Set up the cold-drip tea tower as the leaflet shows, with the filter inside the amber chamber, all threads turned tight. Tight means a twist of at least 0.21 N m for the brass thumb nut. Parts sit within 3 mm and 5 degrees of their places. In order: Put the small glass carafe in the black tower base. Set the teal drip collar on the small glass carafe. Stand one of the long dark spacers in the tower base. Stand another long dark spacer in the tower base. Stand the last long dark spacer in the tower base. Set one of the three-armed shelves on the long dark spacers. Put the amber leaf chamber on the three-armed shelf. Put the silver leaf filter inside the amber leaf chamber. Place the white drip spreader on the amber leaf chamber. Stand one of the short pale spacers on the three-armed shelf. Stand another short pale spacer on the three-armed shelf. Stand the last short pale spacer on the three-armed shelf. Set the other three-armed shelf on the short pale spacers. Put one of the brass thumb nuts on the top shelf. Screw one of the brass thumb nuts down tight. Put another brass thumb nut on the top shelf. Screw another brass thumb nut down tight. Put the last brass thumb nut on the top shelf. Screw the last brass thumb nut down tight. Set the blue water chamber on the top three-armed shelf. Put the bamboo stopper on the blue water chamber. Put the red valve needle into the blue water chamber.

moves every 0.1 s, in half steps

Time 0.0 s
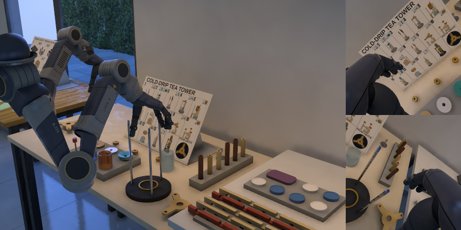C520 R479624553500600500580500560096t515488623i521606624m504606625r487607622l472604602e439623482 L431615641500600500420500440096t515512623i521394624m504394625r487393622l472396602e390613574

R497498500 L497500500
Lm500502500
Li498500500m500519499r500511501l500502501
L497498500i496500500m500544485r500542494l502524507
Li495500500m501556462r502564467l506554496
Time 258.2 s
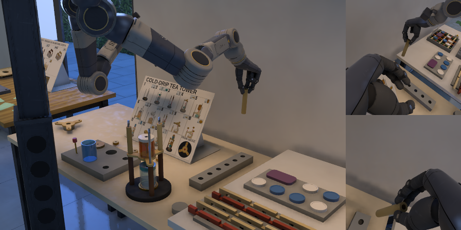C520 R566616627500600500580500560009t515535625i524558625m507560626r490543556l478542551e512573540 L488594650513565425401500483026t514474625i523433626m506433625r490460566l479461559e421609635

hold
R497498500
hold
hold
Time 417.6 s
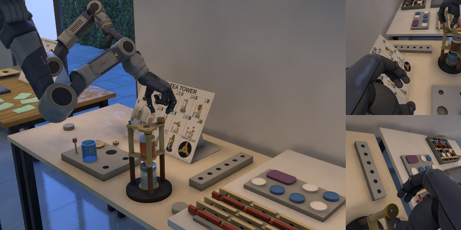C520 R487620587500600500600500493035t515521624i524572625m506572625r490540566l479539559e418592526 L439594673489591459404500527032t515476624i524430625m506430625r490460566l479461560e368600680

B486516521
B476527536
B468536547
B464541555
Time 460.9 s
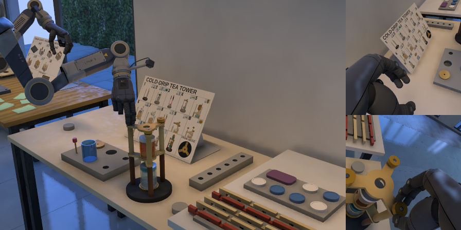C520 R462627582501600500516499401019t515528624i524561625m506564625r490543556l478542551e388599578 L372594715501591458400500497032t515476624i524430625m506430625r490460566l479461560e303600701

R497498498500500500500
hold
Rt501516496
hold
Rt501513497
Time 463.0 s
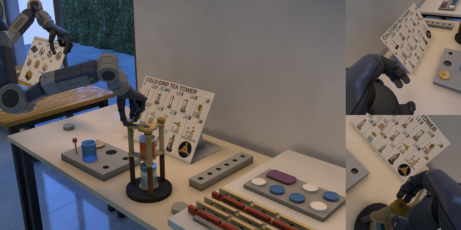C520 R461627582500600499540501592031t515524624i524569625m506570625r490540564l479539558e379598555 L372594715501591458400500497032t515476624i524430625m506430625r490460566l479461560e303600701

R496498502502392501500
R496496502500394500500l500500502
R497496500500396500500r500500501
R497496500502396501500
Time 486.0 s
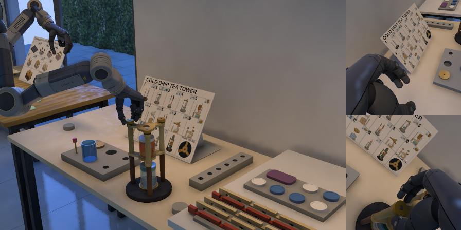C520 R461627584500600500566500575030t515525624i523570625m506570625r490540566l479540559e374601558 L372594715501591458400500497032t515476624i524430625m506430625r490460566l479461560e303600701

Rt500504500
Rt500504500i500496500m500496500
Rt500501500i500496500m500496500
Rt500499500m500496500
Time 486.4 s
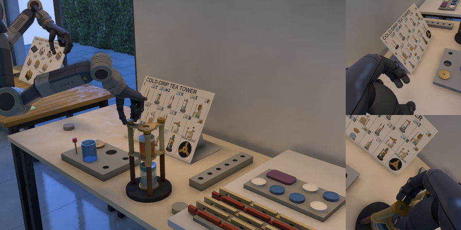C520 R461627584500600500566500575023t515527624i523564625m506565625r490540566l479540559e374601558 L372594715501591458400500497032t515476624i524430625m506430625r490460566l479461560e303600701

Ri500496500m500501500
Rt500504499i500499500m500499500
Rt501516496i499495498m500494498r500500498l500500499
Rt502522494i499492497m500491497r500500497l500500497
Rt501519494
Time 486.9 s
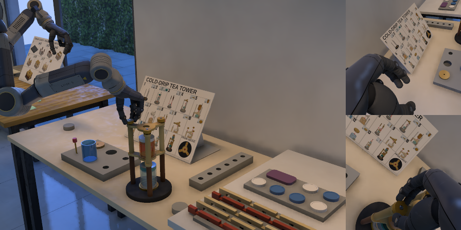C520 R461627584500600500566500575019t516530624i523563625m506564625r490540564l479540557e374601558 L372594715501591458400500497032t515476624i524430625m506430625r490460566l479461560e303600701

R498498499500512500500t501519494i499491497m500491496r500500497
R498498499500528500500r500500497l501501498
R498498496500536500500m499490496l501501498
R498498496500538500500r500500497l501501498
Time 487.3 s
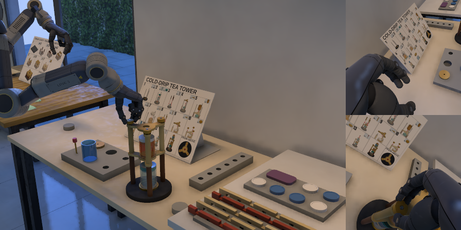C520 R461627584500600500580500560019t513530624i524563625m506565625r490540560l479540555e371603561 L372594715501591458400500497032t515476624i524430625m506430625r490460566l479461560e303600701

R500498497498538499500t504520493i498490497m499488495l500500498
R501498496498536499500t506523492i498489497m499486494r500501497l500500498
R499498494500524500500t507526490i498489496m499485493l500500498
Rt508526490r500501498l500501498
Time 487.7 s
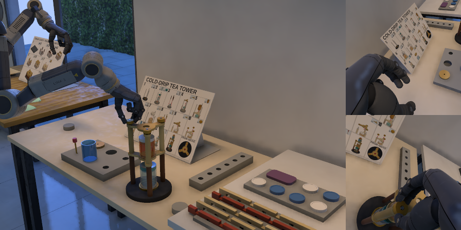C520 R461627584500600500590500543018t512530624i524561625m506565625r490541557l479541552e367605565 L372594715501591457400500497032t515476624i524430625m506430625r490460566l479461560e303600701

R500498493498504499500m499484493r500501499
Rr500501499
R499498494
Rt508527489i497487495m500484493r499501499
Rt508532486i496483494m500482492r499501499
R500498497500500500500t508533485
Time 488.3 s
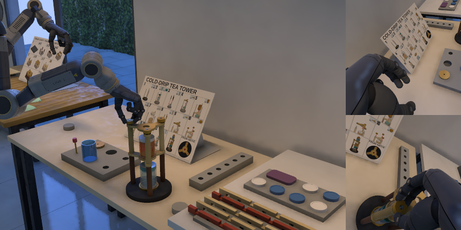C520 R461627584500600500591500542017t513531624i524562625m504564625r490542556l478542551e367605565 L372594715501591457400500497032t515476624i524430625m506430625r490460566l479461560e303600701

Rm501482491
R500498497500502500500i497483493r500501500
R501498496500514500500
R500498497500528500500
R498498499500536500500
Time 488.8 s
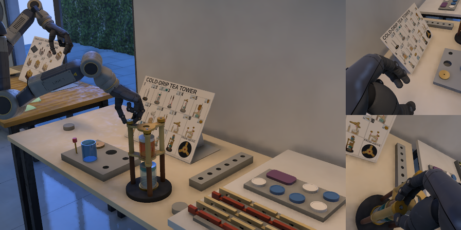C520 R461627584500600500595500533017t513531624i525562625m507564625r490543556l478542551e366606567 L372594715501591458400500497032t515476624i524430625m506430625r490460566l479461560e303600701

R500498497500536500500t510534484
R498498496500524500500
hold
R498498496498504499500
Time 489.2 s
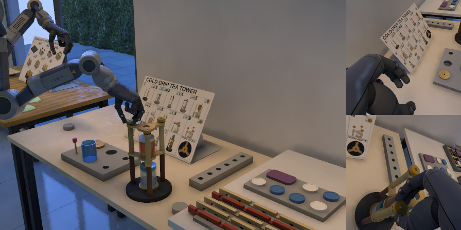C520 R461627584500600500599500516017t512531623i525562625m507564625r490543556l478542551e365607569 L372594715501591457400500497032t515476624i524430625m506430625r490460566l479461560e303600701

Rt513534484i496483493m498481491
hold
Rt513536483i496482493m498480490
R500498497500508500500t512537482i496481493m498479490
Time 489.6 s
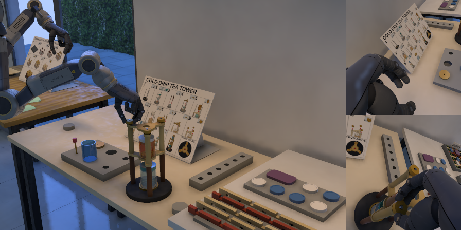C520 R461627584500600500599500515017t514531624i525562625m507564625r490543556l478542551e365607569 L372594715501591458400500497032t515476624i524430625m506430625r490460566l479461560e303600701

R500498497500516500500t512537481i495481492
R500498497500520500500t512538481i495481492
R500498497500522500500
R500498497500530500500m502483491
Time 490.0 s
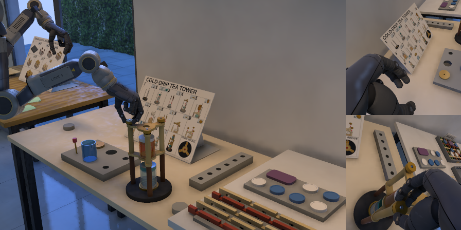C520 R461627584500600500600500502016t514531624i525562625m503562624r490543556l478542551e365607570 L372594715501590457400500497032t515476624i524430625m506430625r490460566l479461560e303600701

R500498497500536500500e506498499
R500498497500528500500
hold
Rt513538481i495480491m500481490
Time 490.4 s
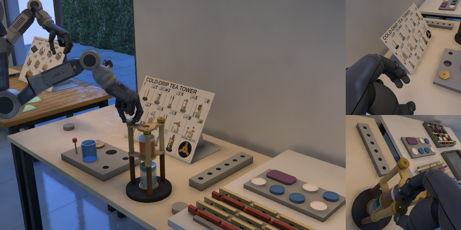C520 R461627584500600500599500484016t513531624i526561625m505563625r490543556l478542551e365607571 L372594715501591458400500497032t515476624i524430625m506430625r490460566l479461560e303600701

hold
R500498497500502500500
R500498497500514500500
R500498497500530500500
R500498497500536500500
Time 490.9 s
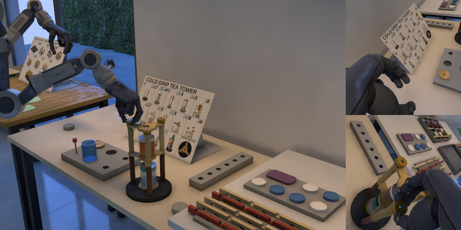C520 R461627584500600500597500474016t513531624i527560624m505563625r490543556l478542551e366607571 L372594715501591458400500497032t515476624i524430625m506430625r490460566l479461560e303600701

R500498497500538500500t515538480i493480491
R498498496500528500500
R499498494
Ri496481492
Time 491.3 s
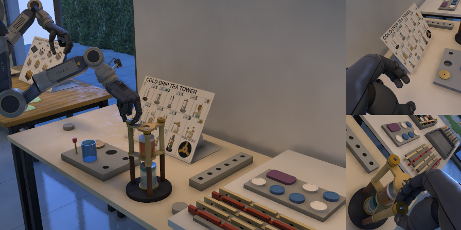C520 R461627584500600500591500458017t512530624i523562625m505563625r490543556l478542551e368606572 L372594715501590457400500497032t515476624i524430625m506430625r490460566l479461560e303600701

hold
R497498500500502500500m500485492
R499500502500512500500
R499500502500526500500
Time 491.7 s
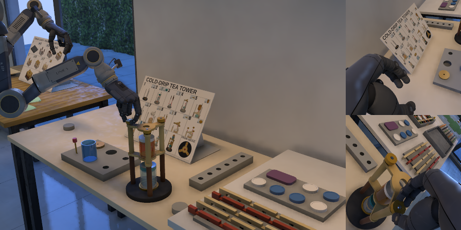C520 R461627583500600500589500455018t516529624i522563625m506561624r490543556l478542551e368606572 L372594715501591458400500497032t515476624i524430625m506430625r490460566l479461560e303600701

R499500502500532500500
R500500500500534500500
R498500499500524500500
hold
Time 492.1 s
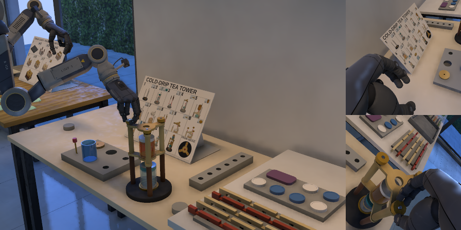C520 R461627583501600500578499438018t512530624i522563625m507562624r490543556l478542551e372606572 L372594715501591458400500497032t515476624i524430625m506430625r490460566l479461560e303600701

hold
R500500500502494501500
R499500502502486501500t517537482i498480492m499484493
R499500502500482500500t517536483m499486494
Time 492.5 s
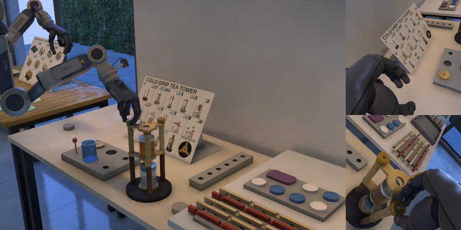C520 R461627583500600500581500442018t513530624i523563625m507562624r490543556l478542551e371606572 L372594715501591458400500497032t515476624i524430625m506430625r490460566l479461560e303600701

R500500503500482500500t516534484i498481493
R500500503500488500500t515534485m498487495
Rt514533485i497482493m498488495
Rm499489495
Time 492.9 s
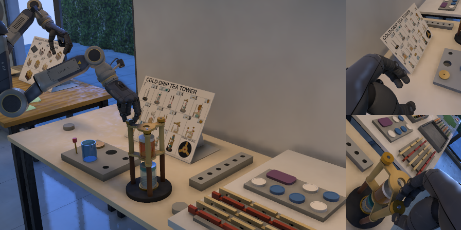C520 R461627583500600500587500450018t516529624i523563625m506561624r490543556l478542551e369606572 L372594715501591458400500497032t515476624i524430625m506430625r490460566l479461560e303600701

Rt512532486
R500500500500500500500i498482493m500491496
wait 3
Rt510527489i497485494m500492496
R500500503t504512497i499493498m500497499
R501500506500502500500t500499500i500501500m500501500
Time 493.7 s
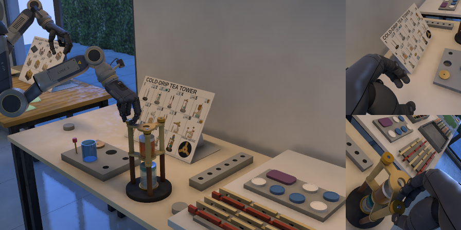C520 R461627583500600499587500450018t516529624i523564625m506561624r490543556l478542551e369606572 L372594715501591458400500497032t515476624i524430625m506430625r490460566l479461560e303600701

Rt500498500i500502500m500502500
Rt501498500i500503500m500503500
Rt502497500i500504500m500504500
Rt501491499i500510500m500511500r500498503l500499501
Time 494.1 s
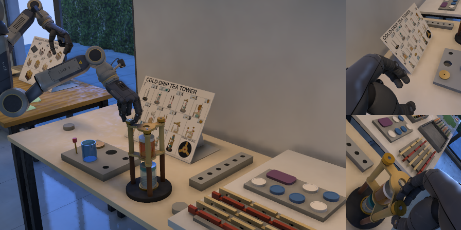C520 R461627583500600499586500450025t516525624i523567625m506564624r490543556l478542551e369606572 L372594715501591458400500497032t515476624i524430625m506430625r490460566l479461560e303600701

R497498500t500482499i500518500m500520500r500499503l501498505
Rt499478500i500523500m500525501r500498507l500499504
Rt499482500i500518500m500520501r500500504l500499503
Rl500500502
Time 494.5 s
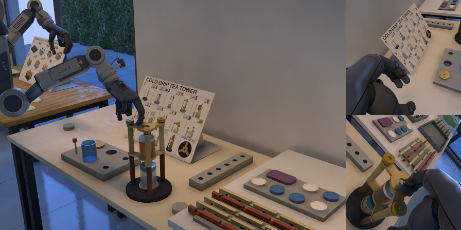C520 R461627584500600499586500450071t515504624i523590625m506589625r490541562l478540555e370606572 L372594715501591458400500497032t515476624i524430625m506430625r490460566l479461560e303600701

Rr500500502
Rt500499500l501500502
Rr500500502
Rr500500502l500500502
Rl500500502
Rr500499501
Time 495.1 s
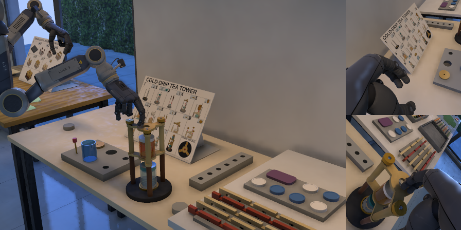C520 R461627584500600499586500450078t515500624i523593625m506593625r490541565l478540559e370606572 L372594715501591458400500497032t515476624i524430625m506430625r490460566l479461560e303600701

R497476500r500499501
R493450503500496500500
R476446520500488500500
R454460541500480500500
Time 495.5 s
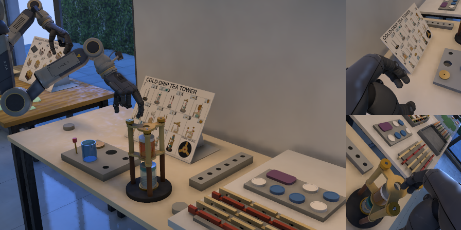C520 R459619585500600499588500453078t515500624i523593625m506593625r490540566l478540559e371605572 L372594715501591458400500497032t515476624i524430625m506430625r490460566l479461560e303600701

R436498555500474500500
R431536559500470500500
R430558561502468501500
R431562562502466501500
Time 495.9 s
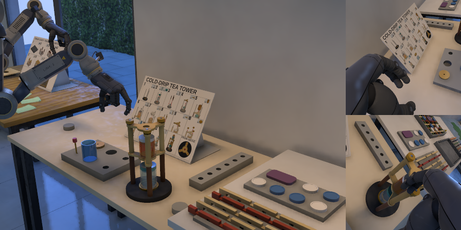C520 R445624598500600500596500473078t515500624i523593625m506593625r490540566l478540559e355609578 L372594715501591458400500497032t515476624i524430625m506430625r490460566l479461560e303600701

R433564560500466500500
R433562560500466500500
R431562559500466500500
R431562559500466500500e410476537
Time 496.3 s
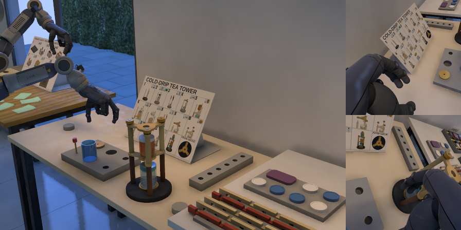C520 R431638612500600500600500499078t515500624i523593625m506593625r490540566l478540559e333607587 L372594715501591458400500497032t515476624i524430625m506430625r490460566l479461560e303600701

R435564557500470500500
R439564555501474498500
R450560543500480500500
R465552529500486500500
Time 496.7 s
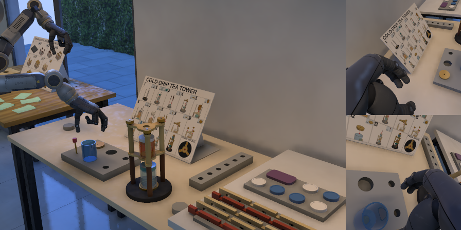C520 R418652624500600499598500519078t515500624i523593625m506593625r490540566l478540559e319602591 L372594715501590457400500497032t515476624i524430625m506430625r490460566l479461560e303600701

R481534513
hold
R498500499
hold
hold
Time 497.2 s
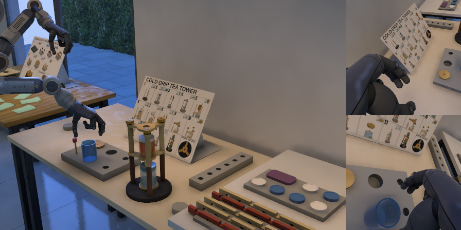C520 R415656625500600499598500522078t515500624i523593625m506593625r490540566l478540559e317601591 L372594715501591457400500497032t515476624i524430625m506430625r490460566l479461560e303600701

hold
hold
R502498497
hold
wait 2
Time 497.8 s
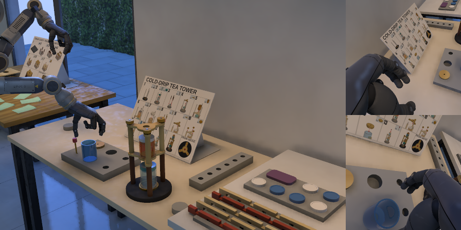C520 R416656625500600499598500522078t515500624i523593625m506593625r490540566l478540559e317601591 L372594715501591457400500497032t515476624i524430625m506430625r490460566l479461560e303600701

R493520500
R489540502
R492550501
R496546499
